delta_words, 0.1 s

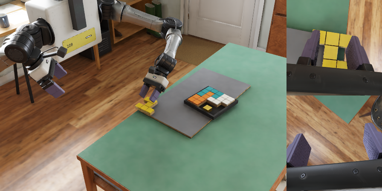R -309 570 923, 50 86 14, 11 10 -99, 94. L -21 818 1180, -52 61 -61, -76 0 65, 47. Base. Camera 1692, -3 57 82, 100 5 0

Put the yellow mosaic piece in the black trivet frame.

R right 0 L down 10 B500500500
